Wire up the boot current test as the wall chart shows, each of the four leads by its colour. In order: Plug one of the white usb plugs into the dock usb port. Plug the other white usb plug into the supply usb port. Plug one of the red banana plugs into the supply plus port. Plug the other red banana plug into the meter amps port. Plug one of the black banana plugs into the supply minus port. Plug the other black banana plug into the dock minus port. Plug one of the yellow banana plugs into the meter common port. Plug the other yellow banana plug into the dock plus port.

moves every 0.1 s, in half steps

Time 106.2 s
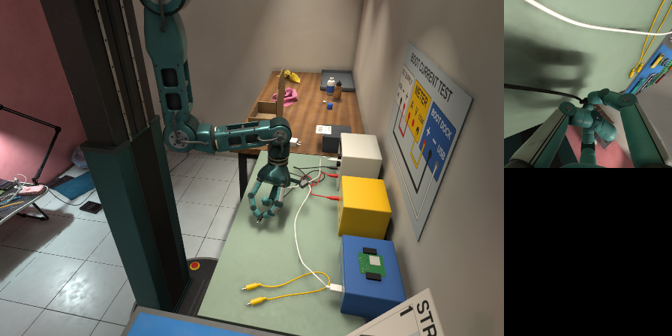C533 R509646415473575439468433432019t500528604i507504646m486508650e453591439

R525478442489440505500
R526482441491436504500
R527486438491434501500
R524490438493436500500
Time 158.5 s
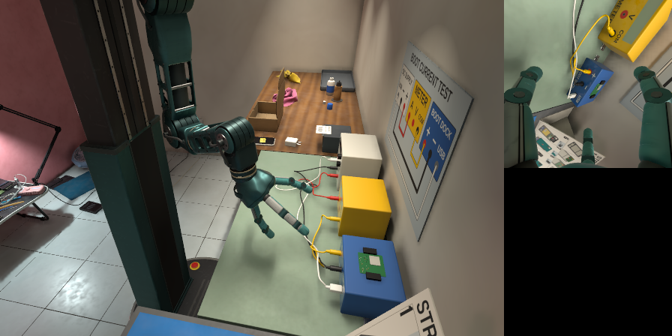C533 R524622387575564484563424486148t500416653i573542653m427542652e452591443

done
